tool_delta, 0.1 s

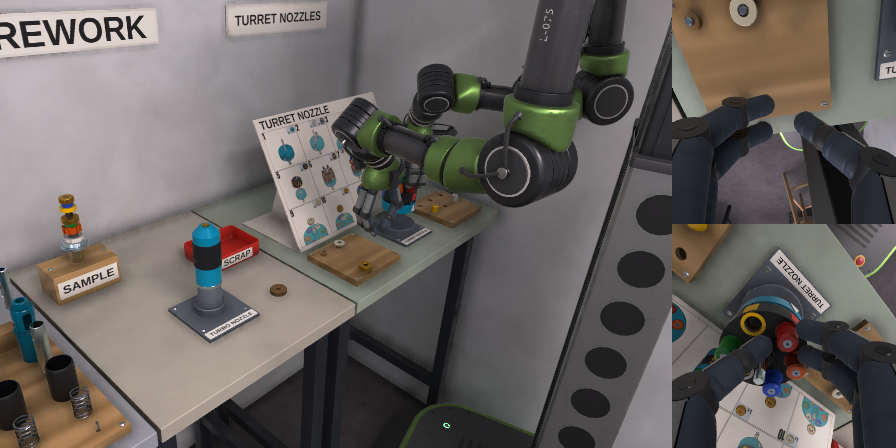R 201 462 1131, 0 100 0, 15 0 -99, 18, tips 0 -18 146, 12 18 146, -12 18 147. L 116 509 987, 0 100 0, 83 0 55, 15, tips 0 16 145, 12 -16 146, -12 -16 147. Base. Camera 602, 3 46 89, 100 -6 0

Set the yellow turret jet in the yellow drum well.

R505493479500500505503t500498500i500502500m500500500 L500500500500500500501t500500500i500500500m500501500 B500500500
